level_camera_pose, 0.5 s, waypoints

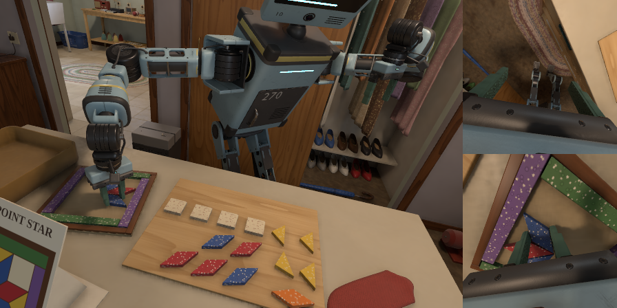R -289 555 584, -1 100 0, -71 0 -70, 36. L 526 250 848, 0 100 0, -85 0 -52, 110. Base. Camera 1362, 6 53 85, 99 -11 0
R428639396499600500429500430036 L631563462500600500415500448110 B500500500

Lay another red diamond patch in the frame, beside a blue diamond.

R428635396499600500429500429051
